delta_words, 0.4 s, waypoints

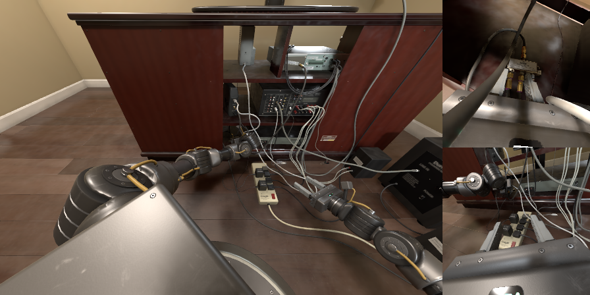R 344 520 369, -43 24 87, 90 0 44, 60. L 93 599 743, -29 61 74, 94 2 35, 35. Head 45 41. Camera 617, 0 66 75, 100 0 0

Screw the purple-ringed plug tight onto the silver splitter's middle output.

R down 1 tipaway 0 L left 2 up 12 near 1 tipaway 1 tipright 3 open 3 E501500
